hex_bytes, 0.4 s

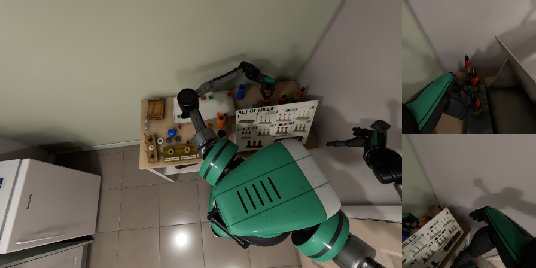R 433 632 217, -32 84 44, 90 13 42, 96, tips 15 -12 123, 21 106 124, 4 106 125, -13 107 122, -28 104 102. L 290 897 567, 17 89 -42, -92 -1 -39, 9, tips 17 -29 125, 16 -61 126, 7 -44 65, -10 -42 57, -22 -41 52. Base. Camera 1070, -9 93 36, 100 9 0

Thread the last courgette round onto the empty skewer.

8008008008008008000008008008008008008008008008008008008008008008004FAA356FC8D47E95C29EB7EF8F97FA7FA6F67F67F480D85B80281783A80781D842800800800
